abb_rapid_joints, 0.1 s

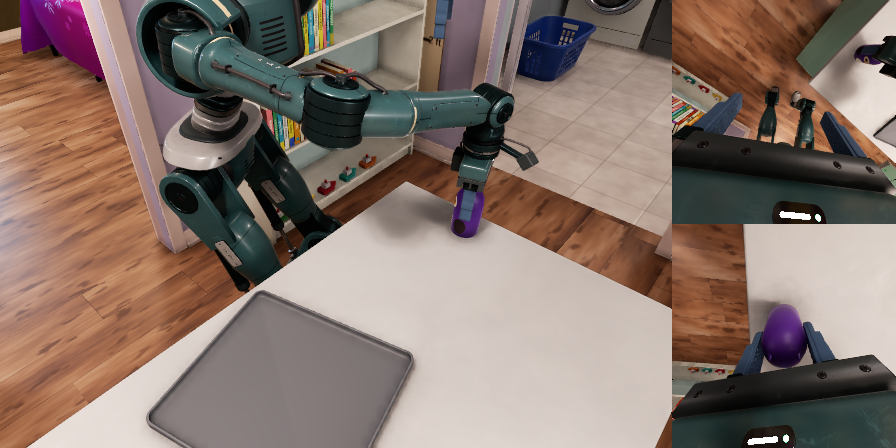R joints 86 26 -100 75 -90 78 -123, 539 -138 65, -1 0 -100, -13 -99 0, 52. L joints 114 33 -89 99 -68 100 -112, 427 115 321, 0 0 -100, 0 -100 0, 110. Torso joints 386. Base. Camera 517 -943 660, -23 73 -64, 96 28 -1
T_ROB_R: MoveAbsJ [86.3,26.1,-100.5,75.4,-89.9,77.9,-122.9], vmax, fine, tool0;
T_ROB_R: g_MoveTo 52.5;
T_ROB_L: MoveAbsJ [113.5,32.8,-89.3,98.6,-68.3,100.1,-112.1], vmax, fine, tool0;
T_ROB_L: g_MoveTo 110.0;
Set_torso [385.6];
Set_base [0.0,0.0,0.0];

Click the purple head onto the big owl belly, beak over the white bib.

T_ROB_R: MoveAbsJ [86.0,26.0,-100.6,75.2,-90.1,77.6,-123.0], vmax, fine, tool0;
T_ROB_R: g_MoveTo 68.4;
Set_base [0.2,-0.1,0.0];
